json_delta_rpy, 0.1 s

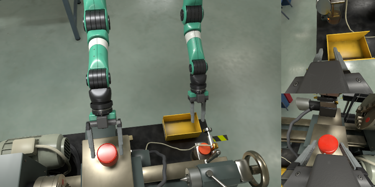R 669 -218 1090, 75 -2 -67, -3 -100 0, 80. L 514 181 884, 65 -1 -76, -1 -100 0, 36. Base. Camera 878 -145 1816, -50 8 -86, 14 99 1

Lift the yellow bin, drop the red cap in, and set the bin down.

{"right": {"position": {"x": 1.1, "y": -0.3, "z": -0.9}, "rotation": {"roll": -0.2, "pitch": 0.6, "yaw": -0.1}}, "left": {"position": {"x": 1.7, "y": 0.1, "z": -1.5}}}
